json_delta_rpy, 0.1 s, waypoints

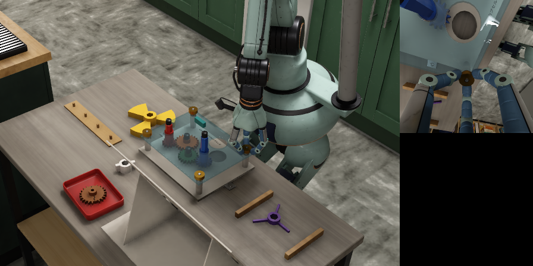R 255 171 67, -1 0 -100, -98 17 1, 21, tips 0 -18 147, 17 10 146, -15 10 146. Base. Camera 1171 1030 1115, -51 -59 -63, -77 64 2

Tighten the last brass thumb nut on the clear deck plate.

{"arm": {"position": {"x": -0.1, "y": -0.2, "z": 1.1}, "rotation": {"roll": -0.4, "pitch": -0.2, "yaw": -40.2}, "grip": 0.05, "thumb": {"thumb_x": 0.0, "thumb_y": 16.5, "thumb_z": -8.5}, "index": {"index_x": -21.1, "index_y": -12.0, "index_z": -13.1}, "middle": {"middle_x": 19.1, "middle_y": -14.0, "middle_z": -13.1}}, "base": {"forward": 0.4, "left": 0.6, "turn_left": 0.0}}
